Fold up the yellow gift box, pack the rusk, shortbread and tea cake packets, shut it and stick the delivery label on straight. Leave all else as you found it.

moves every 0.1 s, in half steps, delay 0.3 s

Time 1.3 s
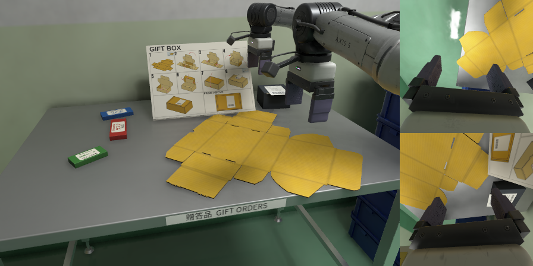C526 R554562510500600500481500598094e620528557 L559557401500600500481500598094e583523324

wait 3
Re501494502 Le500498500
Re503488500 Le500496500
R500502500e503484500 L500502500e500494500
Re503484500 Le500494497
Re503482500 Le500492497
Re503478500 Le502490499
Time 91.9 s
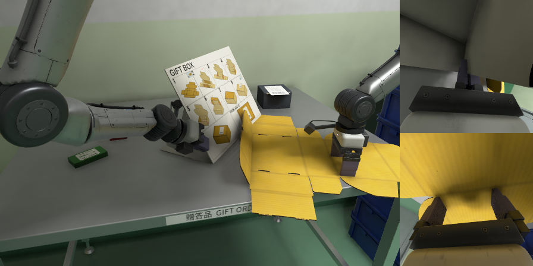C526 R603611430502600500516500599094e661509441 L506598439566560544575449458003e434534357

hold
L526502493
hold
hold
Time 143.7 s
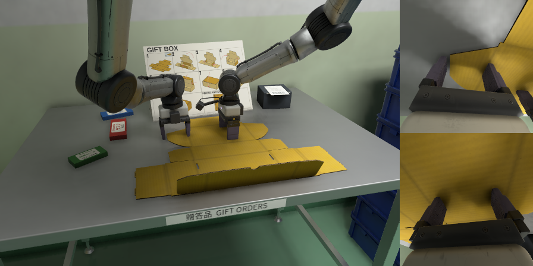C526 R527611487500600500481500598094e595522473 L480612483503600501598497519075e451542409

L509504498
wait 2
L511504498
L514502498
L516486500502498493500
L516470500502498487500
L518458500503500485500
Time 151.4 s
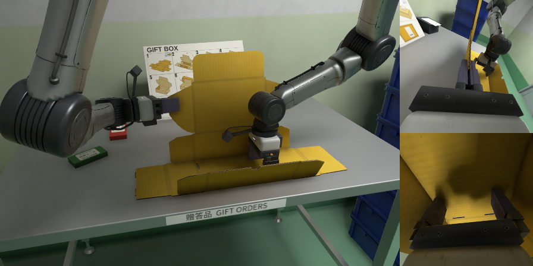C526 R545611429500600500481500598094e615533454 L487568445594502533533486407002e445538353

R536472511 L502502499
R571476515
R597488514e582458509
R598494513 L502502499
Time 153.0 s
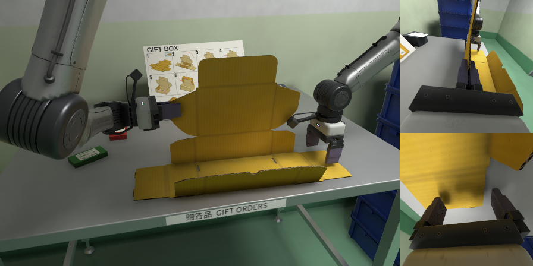C526 R592608442500600500481500598094e653509455 L489568436598499521521508402002e445537351

R501520480500506500500
R500520482500506500500
R501520483500506500500
R500524479500506500500 L500502497503504503500
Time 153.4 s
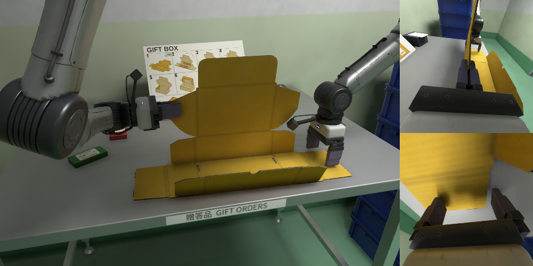C526 R592610441500600500482500598094e652510454 L489568436598499521521508402002e445537351

R499526477 L502504487515516505500
L505506475529528509500
L509512458539528514500
L513520441544524514500
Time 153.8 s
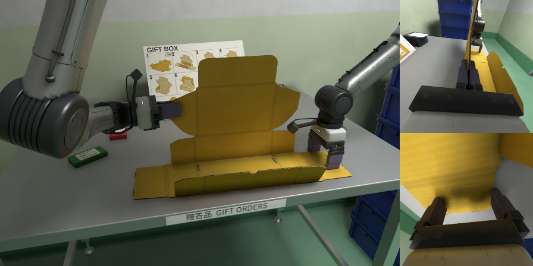C526 R592611439500600500485500599093e652512452 L489568437598499520520509402002e445537351

L513528430546520516500
L514536424545520519500
L514546424544518520500
L514556427544516520500
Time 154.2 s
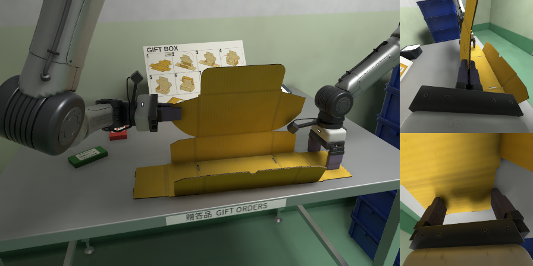C526 R592611439500600500485500599093e652512452 L490569430600503503502535406002e442536352

L515568434543512519500
L512566447540510521500
L511544470526502517500
L509518492505498509500
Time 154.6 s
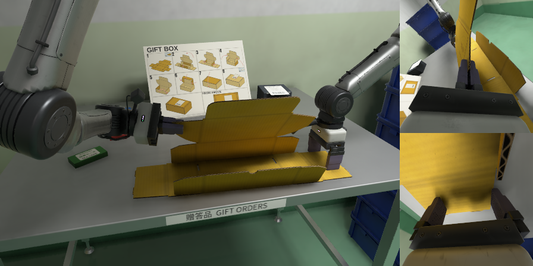C526 R592611438500600500487500599093e652512452 L492575416599513496488566426002e443533344

L504488523474492501500
L501464550451488492500
L497454566443486489500
L496458572444484488500
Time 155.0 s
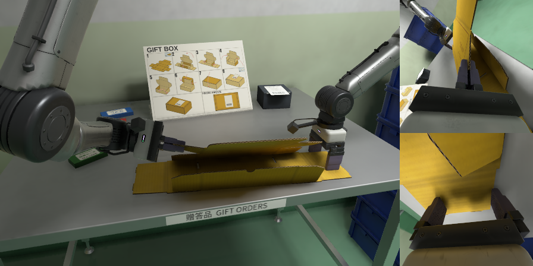C526 R592611438500600500489500599093e652512452 L492582409598520495481579442002e444532340

L495464573444480488500
L494472572443478489500
L494482572443480489500
L492488573444480490500
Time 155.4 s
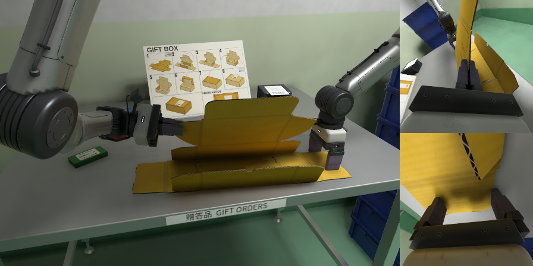C526 R592611438500600500489500599093e652512452 L491573420599509496491554417002e442535348

L490496574442482492500
L489504576441484493500
L487508577441486493500
L487512577441488496500
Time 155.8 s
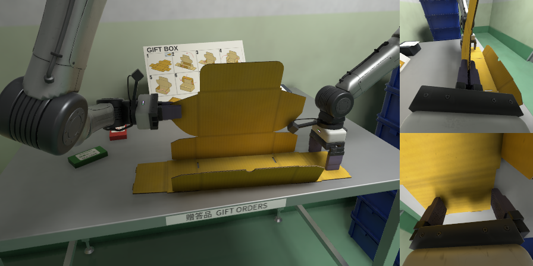C526 R592611438500600500489500599093e652512452 L490568434600501506505523403002e443538356

L487522577441492493500
L486528573445496492500
L490520546466498495500
L495508515487498498500
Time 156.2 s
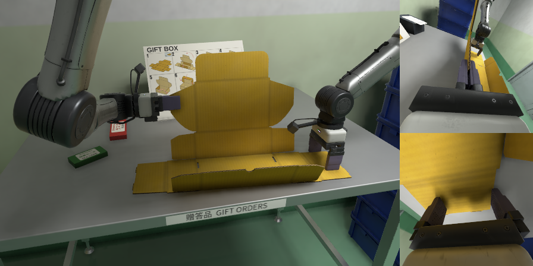C526 R592611438500600500489500599093e652512452 L488568451599501516516481403002e442541368

hold
hold
hold
hold
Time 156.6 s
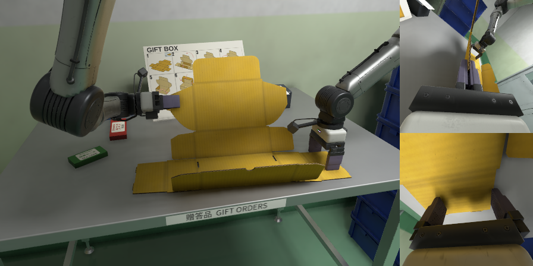C526 R592611438500600500489500599093e652512452 L487573464598503517517451414002e441542379

L495498494
hold
L495500494
hold
hold
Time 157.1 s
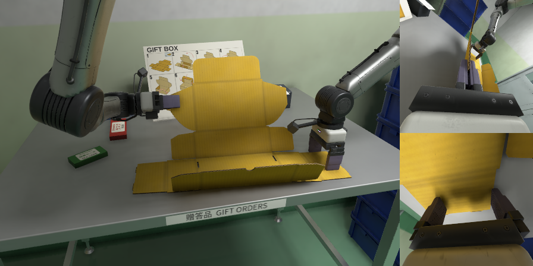C526 R592611438500600500489500599093e652512452 L487573464598503518517452414002e441542379

hold
R498512491
R499502493
R500492482500500500500
R505488472500504500500
R505498475 L500500500
R503514485 L502502499499500498500
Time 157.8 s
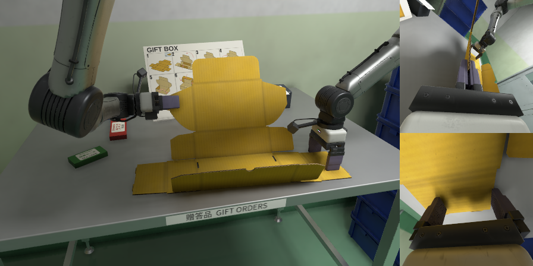C526 R592611438500600500488500599094e653512452 L486573463598503518517452414002e441542379

R496524493
R498524494
R499524493
hold
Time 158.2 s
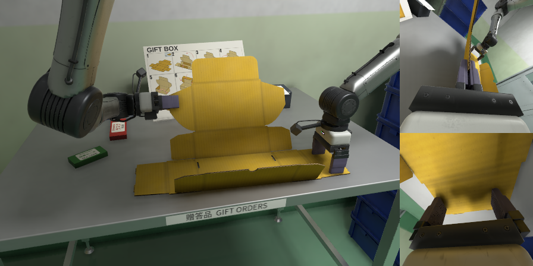C526 R593611433500600500490500599094e653513449 L486573463598503518517452414002e441542379

hold
L499500498502498499510
hold
hold
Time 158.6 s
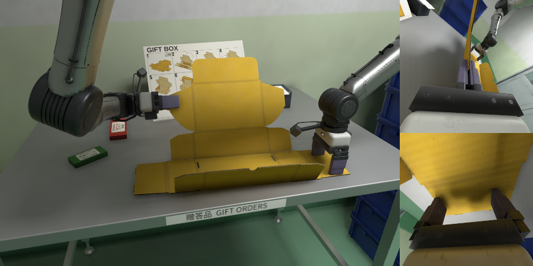C526 R593611433500600500490500599094e653513449 L486573464598503517517451414002e441542379

hold
hold
L496500495
L493500495
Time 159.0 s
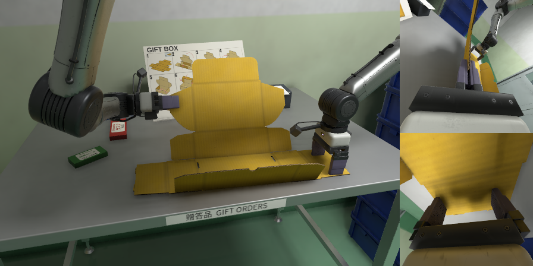C526 R593611433500600500490500599094e653513449 L486573464598503518517452414006e441542379

L472500492
L448498486
L436498484e465484496
L437502486501502504500
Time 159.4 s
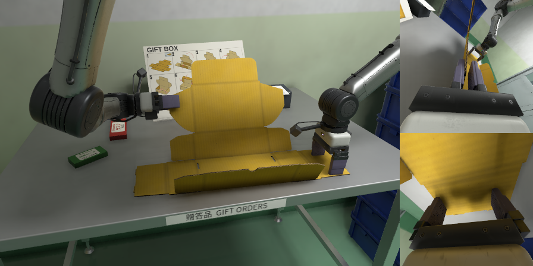C526 R593611433500600500490500599094e653513449 L486573464598502518517452414012e442542379

L450514488512506516500
L465528488525510532500
L475538487531512539500
L477540488531514542500
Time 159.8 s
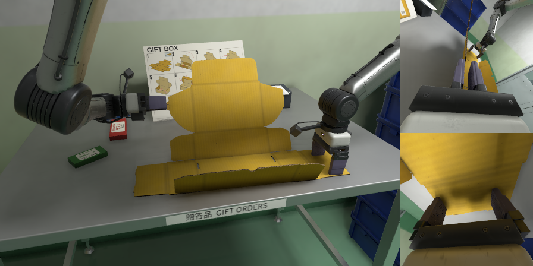C526 R593611433500600500490500599094e653513449 L475573461598503518517452414012e436539378

L478540490531514542500
L482542492531514542500
L489552491524512543500
L493562492517508547500
